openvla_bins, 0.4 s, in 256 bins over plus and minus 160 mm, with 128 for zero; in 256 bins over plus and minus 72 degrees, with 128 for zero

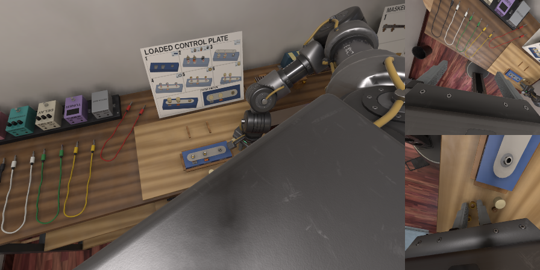R 168 62 783, 0 50 87, -70 -62 36, 21. L -519 -59 319, 0 50 87, 81 -51 29, 110. Head -36 60. Camera 747, 0 -50 -87

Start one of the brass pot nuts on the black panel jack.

128 128 128 128 128 128 0 128 128 128 128 128 128 255 128 128
